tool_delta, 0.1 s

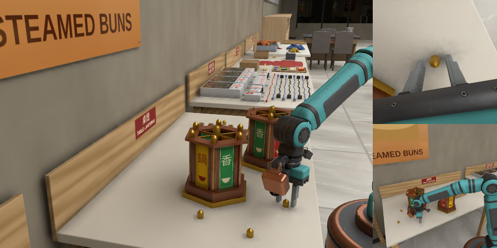R 305 559 1014, 0 100 0, 76 0 -65, 38. Camera 580, 0 29 96, 100 0 0

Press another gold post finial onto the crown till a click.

R500500506
